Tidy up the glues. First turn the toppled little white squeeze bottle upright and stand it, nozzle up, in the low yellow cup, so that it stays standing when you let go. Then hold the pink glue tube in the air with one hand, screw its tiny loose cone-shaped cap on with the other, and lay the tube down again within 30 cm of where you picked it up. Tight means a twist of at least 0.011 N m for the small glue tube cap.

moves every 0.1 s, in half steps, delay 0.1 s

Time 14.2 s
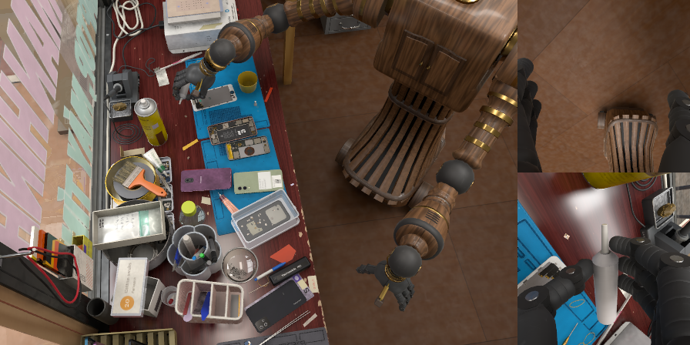C562 R439800479437578497423439518020t500482644i523514646m500520647r477519647e515788548 L587827330500600500420500560126t500576645i523426647m500426647r477426647e637789396

R532484499479530528500
R535482503477528528500 L502500501
R537480510476526529500
R537480514478526530500
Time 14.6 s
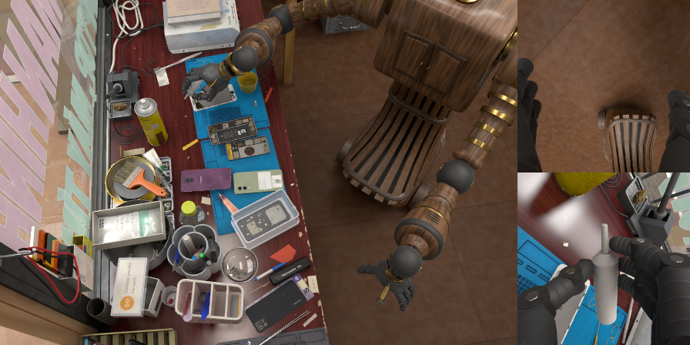C562 R447796479422562500444430544020t500482644i523514646m500520647r477519647e519793552 L588827330500600500420500560126t500576645i523426647m500426647r477426647e637789397

R539480515478526530500 L500500500
R542482518476526529500 L500502500
R546480526474528529500
R550482532474528529500
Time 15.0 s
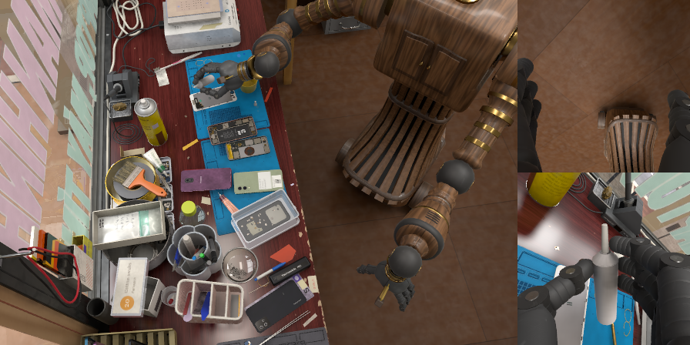C562 R455792483410544508472430566020t500482644i523514646m500520647r477519647e527800554 L587827330500600500420500560126t500576645i523426647m500426647r477426647e637789397

R552486532474526529500 L500498500
R551488534475526527500 L502500501
R550490536473528526500
R548496537473530526500
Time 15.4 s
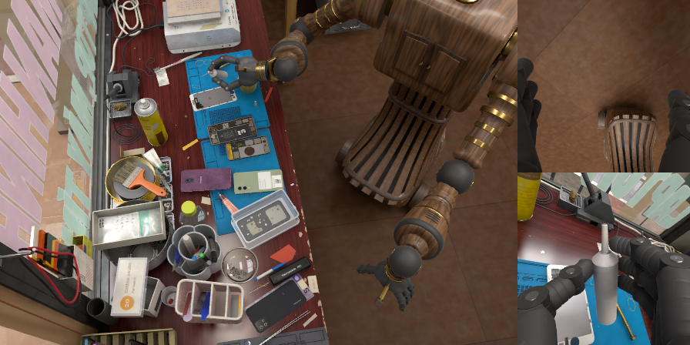C562 R467788490406527519500442582020t500482644i523514646m500520647r477519647e538809554 L587827330500600500420500560126t500576645i523426647m500426647r477426647e637789396

R546500537472530524500 L500498500
R545502534472528524500
R544506532473528526500
R544510530473528526500
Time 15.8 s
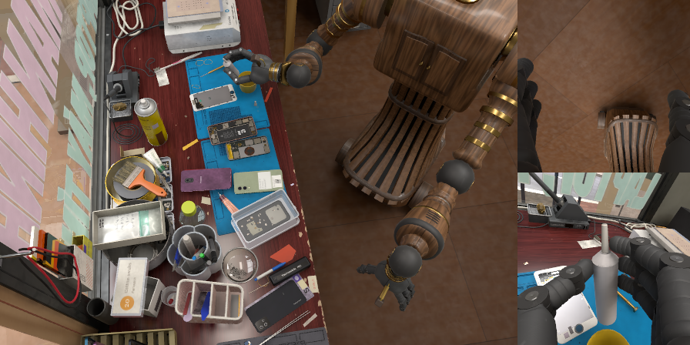C562 R477788498408515535528464589020t500482644i523514646m500520647r477519647e554819549 L587826330500600500420500560126t500576645i523426647m500426647r477426647e637789396

R544510525474526524500
R540510519478524524500
R534510513482520519500
R523506507488514515500
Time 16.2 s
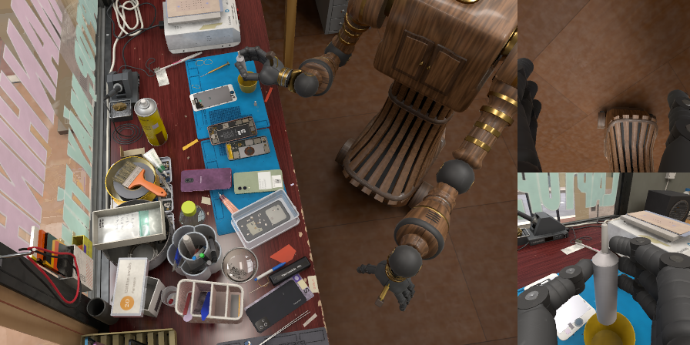C562 R487790504414507550549488586020t500482644i523514646m500520647r477519647e571826542 L587826330500600500420500560126t500576645i523426647m500426647r477426647e637789396

R515502506492508510500
hold
hold
hold
